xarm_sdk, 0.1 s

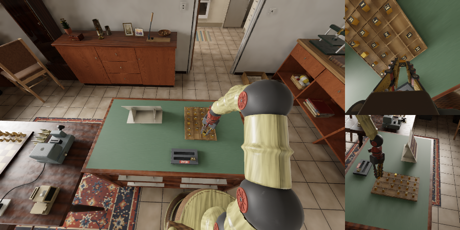R 568 83 90, 3 3 -100, -42 -91 -4, 19. Base. Camera 51 210 944, 58 14 -81, 23 -97 0
arm.set_servo_cartesian([568.4, 82.5, 90.3, -177.6, -0.9, -24.6])
arm.set_gripper_position(125)
base.move(0.0, 0.0, 0.0)

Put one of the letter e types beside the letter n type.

arm.set_servo_cartesian([504.8, 106.8, 89.2, -176.3, -0.1, -41.1])
arm.set_gripper_position(88)
base.move(0.1, -0.1, 0.0)
